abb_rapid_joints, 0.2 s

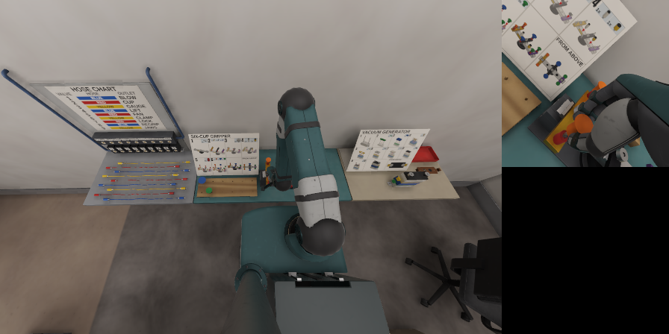R joints -8 65 136 -58 0, 399 63 147, 0 0 -100, 99 14 0, 17, tips 15 30 125, 24 61 126, 7 61 125. Torso joints 964. Head 0 62. Camera 5 172 1037, 47 0 -88, 0 -100 0
MoveAbsJ [-8.1,64.6,136.4,-58.0,0.2], vmax, fine, tool0;
g_MoveTo 16.6;
Set_thumb [15.4,29.6,124.5];
Set_index [24.3,60.9,125.9];
Set_middle [6.7,61.5,125.4];
Set_torso [964.4];
Set_head [0.0,62.0];

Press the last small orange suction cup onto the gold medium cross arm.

MoveAbsJ [-7.5,64.7,136.2,-57.9,-0.3], vmax, fine, tool0;
g_MoveTo 13.1;
Set_thumb [15.8,31.8,124.4];
Set_index [23.9,58.6,125.8];
Set_middle [6.7,60.8,125.2];
